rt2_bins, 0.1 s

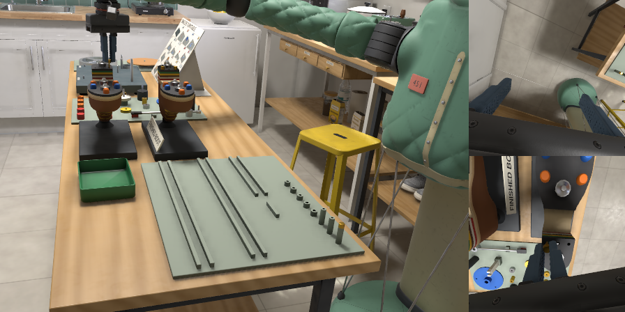R 857 -542 1037, 1 0 -100, 99 14 1, 10. L 564 563 1156, 0 0 -100, 0 -100 0, 110. Base. Camera 1142 788 1306, -44 -81 -39, -89 45 7

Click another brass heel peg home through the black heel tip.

0 128 128 128 129 127 128 209 128 128 128 128 128 128 0 128 128 128
